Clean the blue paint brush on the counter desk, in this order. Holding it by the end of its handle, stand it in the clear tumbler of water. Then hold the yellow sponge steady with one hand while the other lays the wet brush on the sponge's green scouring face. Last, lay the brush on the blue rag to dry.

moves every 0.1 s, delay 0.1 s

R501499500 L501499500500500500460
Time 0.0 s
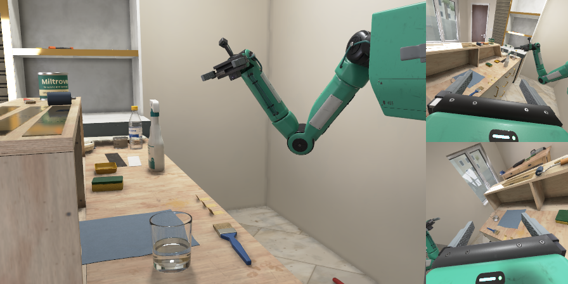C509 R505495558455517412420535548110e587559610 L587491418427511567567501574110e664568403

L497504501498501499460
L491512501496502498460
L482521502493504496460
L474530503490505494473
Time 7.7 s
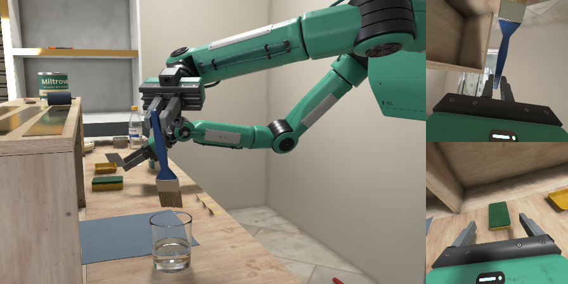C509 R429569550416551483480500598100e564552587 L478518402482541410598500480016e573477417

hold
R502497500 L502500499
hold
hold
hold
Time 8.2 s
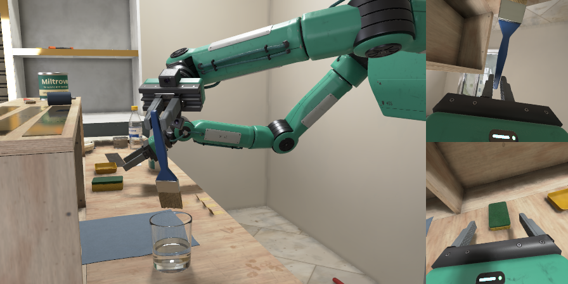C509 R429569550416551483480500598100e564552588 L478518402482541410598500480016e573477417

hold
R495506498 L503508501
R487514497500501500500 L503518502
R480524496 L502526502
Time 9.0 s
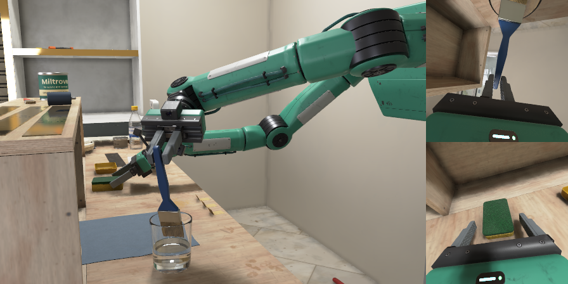C509 R419584548416552484481500598100e556547579 L478535404482541411598500480016e573485420

L503519502
L502509501
hold
hold
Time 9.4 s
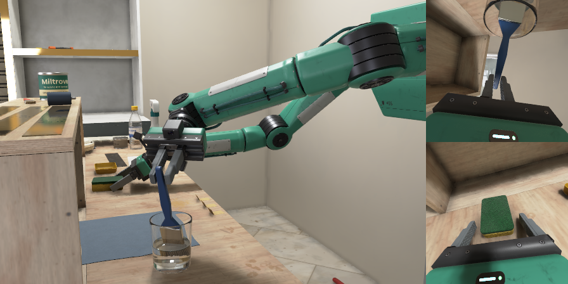C509 R419585548416552484481500598100e556547578 L479542405482542411598500480016e572491423

hold
hold
hold
L502498499
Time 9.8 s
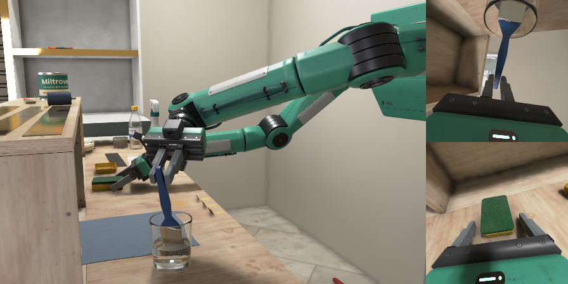C509 R419585548416552484481500598100e556547578 L479542405482542411598500480016e572490423

hold
hold
hold
L502500497502500500500
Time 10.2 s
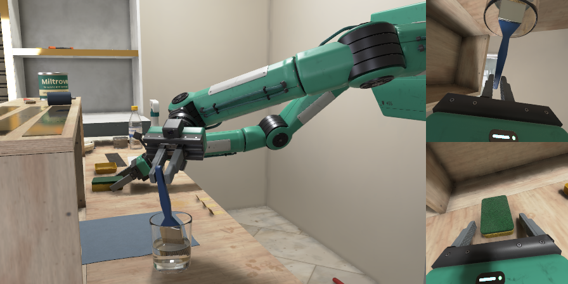C509 R419585548416552484481500598100e556547578 L478542405482542411598500480016e572490423

L501503495504500500500
L501504494505500499500
L501505494506500499500
L500505493506500499500
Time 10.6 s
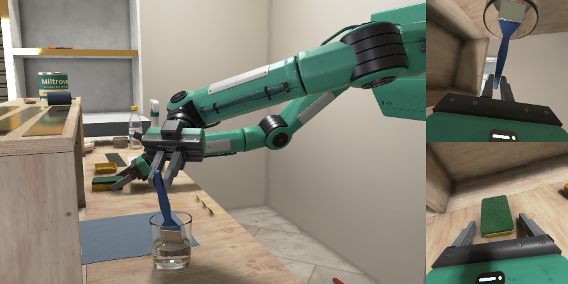C509 R419585548416552484481500598100e556547578 L478543403482546413598500480016e573490421

L500505494505500499500
L501505494505500499500
L501504495505501499500
L502502496
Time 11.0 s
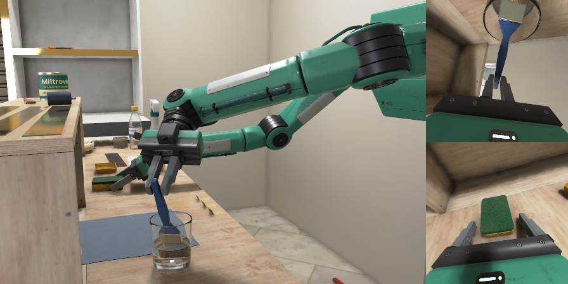C509 R419585548416552484481500598100e556547578 L477546400483554418598500480016e573491420

hold
L502499499
R501498499500500500460 L502499500500500500534
R501498499500500500460
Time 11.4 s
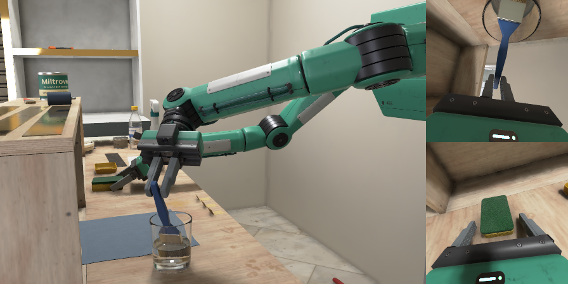C509 R419585548416552484481500598100e556547578 L477547400483556419598500480016e574491419

R502498499500500500460
R502498499500500500478
R502498500
hold
